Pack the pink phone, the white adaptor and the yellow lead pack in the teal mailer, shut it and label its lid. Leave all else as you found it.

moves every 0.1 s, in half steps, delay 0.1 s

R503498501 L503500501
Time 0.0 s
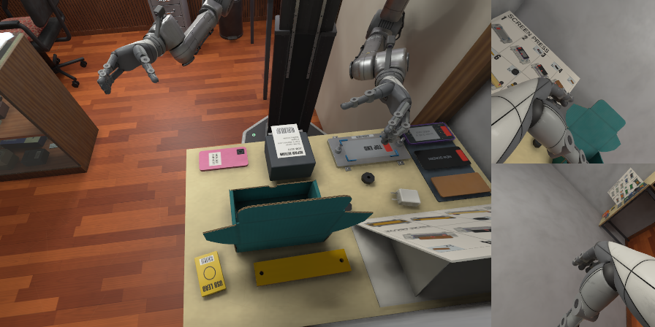C557 R425599382522508403403495477104t509490633i525612635m507613635r489613631e474610514 L567604352415511449450512586104t509510633i525388635m507387635r489387631e624623479

R503492501 L503494501
R502478499e498482501 L502480499e500482500
R500462500e499464498 L500462500e499464498
R500452500e500454500 L500452500e500454500
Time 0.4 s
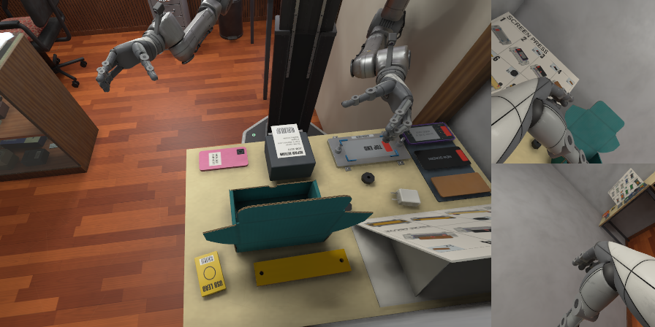C557 R425596382522508403403495477104t509490633i525612635m507613635r489613631e473609514 L567602352415511449450513586104t509510633i525388635m507387635r489387631e624622478

R501452502e496454501 L503452501e502456499
R503458501e500458500 L503458501e500458500
R503472501e510468497 L503472501e497464503
hold
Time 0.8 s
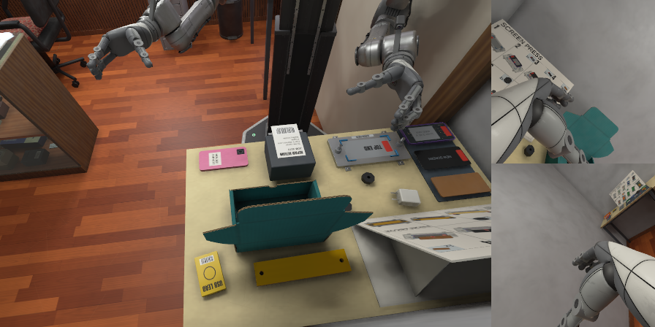C557 R425587382522508403403495477104t509490633i525612635m507613635r489613631e473599514 L567592352415511449450512586104t509510633i525388635m507387635r489387631e625613478

hold
R502498499
hold
hold
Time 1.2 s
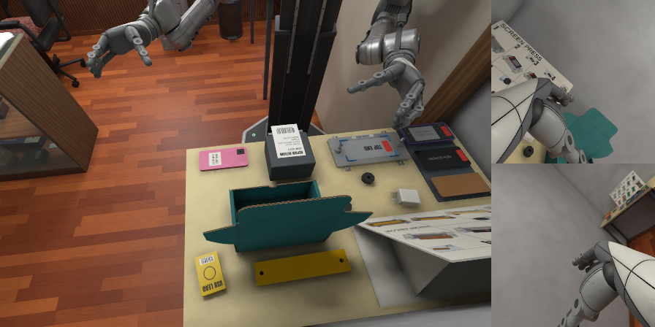C557 R425587382522508403403495477104t509490633i525612635m507613635r489613631e474598514 L567592352415511449450512586104t509510633i525388635m507387635r489387631e624611479

B500498501
B501490506
B503478514
B505466522
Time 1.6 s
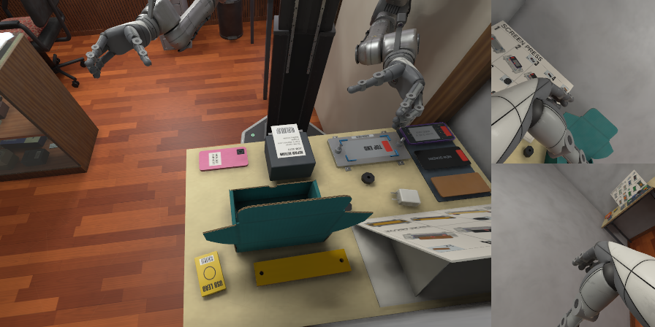C557 R425586381523508403403495476104t509490633i525612635m507613635r489613631e473598513 L567592352415511448449512585104t509510633i525388635m507387635r489387631e623611479

B506455528
B507446534
B509440538
B510436541
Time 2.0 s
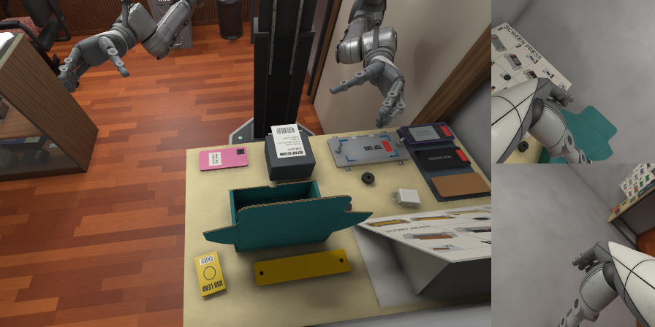C557 R412587369532508405405495468104t509490633i525612635m507613635r489613631e452598506 L556592352420511441442512581104t509510633i525388635m507387635r489387631e604611483

B510434542
L501500497 B510434542
B510438539
B508444536
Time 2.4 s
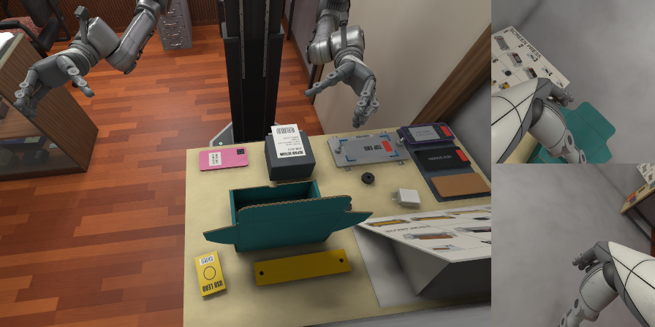C557 R398587350543508410410495457104t509490633i525612635m507613635r489613631e421598491 L543592351428511432433513573104t509510633i525388635m507387635r489387631e575611487

B507453531
B505462524
B504474517
B501486509
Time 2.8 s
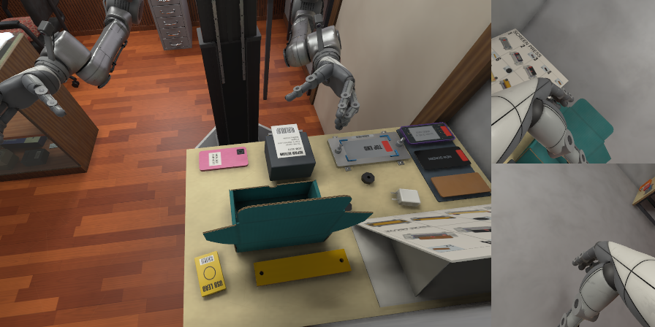C557 R389587336550508414414495450104t509490633i525612635m507613635r489613631e399597478 L534592349433511426427512568104t509510633i525388635m507387635r489387631e553611487

hold
hold
hold
hold
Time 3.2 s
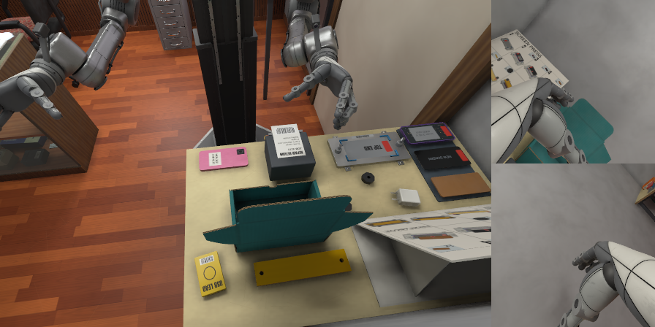C557 R389587335551508414414495449104t509490633i525612635m507613635r489613631e396597475 L534592349434511426427512567104t509510633i525388635m507387635r489387631e549611487

hold
hold
hold
hold
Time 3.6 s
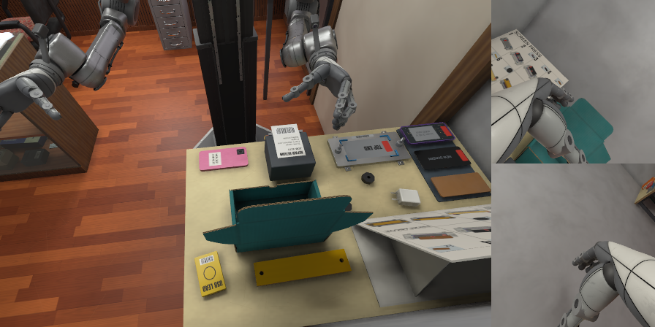C557 R389587335551508414414495449104t509490633i525612635m507613635r489613631e396597475 L533592349434511426427512567104t509510633i525388635m507387635r489387631e549611487

hold
Lr500503500
Lr499526500
Li501500500r499558481
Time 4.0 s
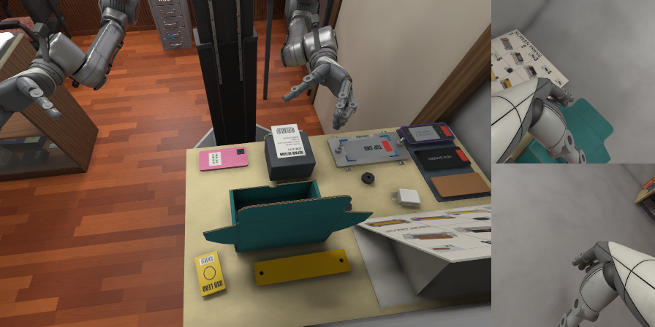C557 R389587335551508414414495449104t509490633i525612635m507613635r489613631e396597475 L533592349434511426427512567104t509510633i525388635m507387635r489389631e549611487

Lr500562454
Lr501537446
Lr502512465
Lr501502487
